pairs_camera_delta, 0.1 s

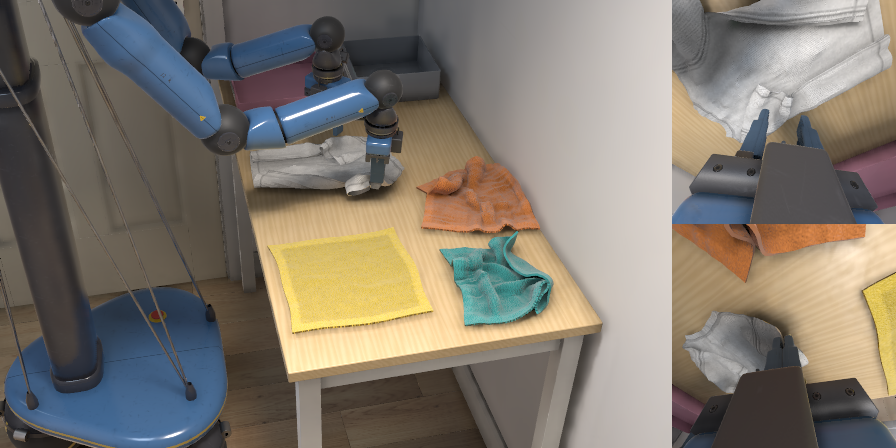R 89 -104 1868, -2 71 70, -14 69 -71, 4. L -18 -224 1994, 0 80 60, -84 -33 44, 42. Base. Camera 1093, 0 -80 -60

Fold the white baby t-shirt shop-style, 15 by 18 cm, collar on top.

R: grip=+2 | L: position x=-3 y=+9 z=+5 rotation rx=+0.0 ry=+3.6 rz=+2.7 | base forward=+0 left=+0 turn_left=+0.0
